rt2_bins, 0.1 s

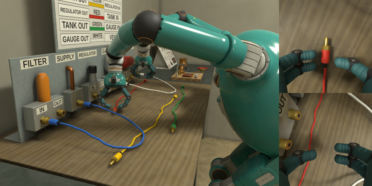R 547 -134 82, 14 -47 -87, -96 -29 0, 30, tips 0 -24 130, 12 23 131, -12 23 131. L 548 237 17, -8 22 -97, 95 32 -1, 31, tips 0 24 129, 12 -23 131, -12 -23 130. Base. Camera 166 1045 325, 31 -91 -26, -95 -33 1

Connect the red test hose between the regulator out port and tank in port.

0 128 128 128 128 128 128 194 128 128 128 128 128 128 128 128 128 128 128 124 128 128 128 194 128 128 128 128 128 128 128 128 128 128 128 128
